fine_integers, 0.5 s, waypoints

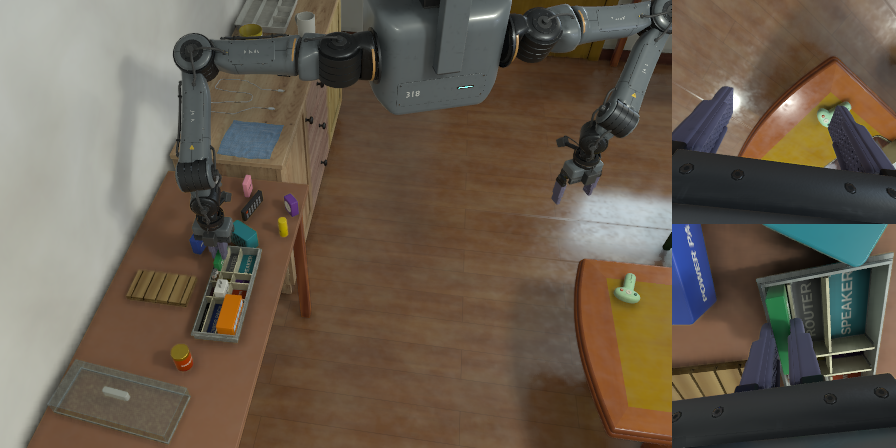R 184 -610 728, 0 0 -100, 31 95 0, 14. L 187 398 746, 0 0 -100, -14 99 0, 94. Base. Camera 1256 -470 1974, -66 11 -74, 19 98 -2
18410,-61005,72843,4858,31018,32,1447,18698,39844,74552,2242,-31328,28,9400,0,0,0

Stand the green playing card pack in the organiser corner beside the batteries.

18472,-60939,72845,4852,31006,55,2747,18708,39855,74559,2244,-31330,27,9400,3,-3,0
